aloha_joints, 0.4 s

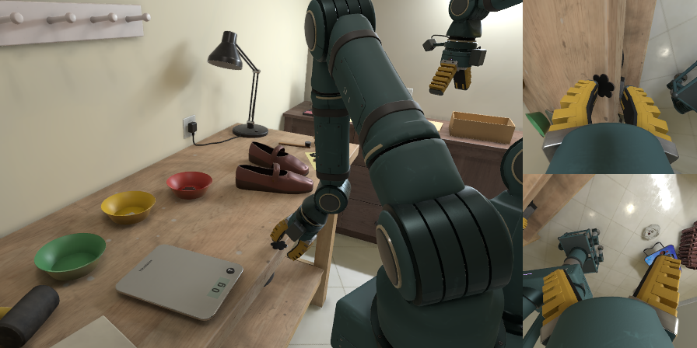R joints 5 -10 -14 115 -23 69 -11, 350 -390 361, 0 0 -100, 0 -100 0, 87. L joints -34 59 -11 128 -119 36 72, 456 30 13, 47 18 -86, -83 -23 -50, 35. Torso joints 188. Camera -79 550 536, 71 -57 -41, -62 -79 3
[-0.595, 1.031, -0.187, 2.231, -2.079, 0.621, 1.248, 0.40, 0.085, -0.171, -0.244, 2.014, -0.400, 1.204, -0.200, 1.00, 0.188]

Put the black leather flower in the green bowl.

[-0.671, 1.176, -0.176, 2.218, -2.094, 0.954, 1.521, 0.23, 0.084, -0.171, -0.244, 2.013, -0.400, 1.206, -0.200, 1.00, 0.187]
